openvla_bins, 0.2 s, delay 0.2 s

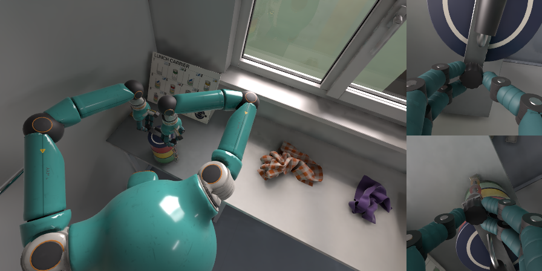R -133 21 914, -3 54 84, -80 49 -34, 15, tips 0 -17 145, 12 16 149, -12 14 146. L -264 -45 948, -3 53 85, -37 78 -50, 16, tips 0 17 148, 12 -17 149, -12 -15 149. Base. Camera 997, 4 -53 -85

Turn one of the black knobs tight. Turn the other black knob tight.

128 128 128 128 128 128 1 128 128 128 128 128 128 128 128 128 128 128 128 127 140 148 1 128 127 127 128 128 128 128 128 128 128 128 128
